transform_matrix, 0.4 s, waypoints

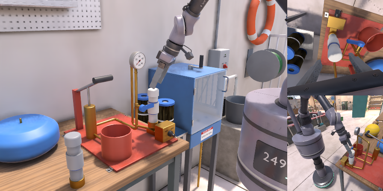R 64 -547 244, 18 -37 -91, 90 44 0, 82. Camera 774 140 499, -65 -70 -30, -73 68 0
matrix: -0.401 0.899 0.176 0.064 0.820 0.438 -0.367 -0.547 -0.407 -0.003 -0.913 0.244; gripper: 0.082

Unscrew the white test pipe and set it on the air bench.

matrix: -0.401 0.899 0.176 0.073 0.821 0.438 -0.367 -0.565 -0.407 -0.003 -0.913 0.182; gripper: 0.066
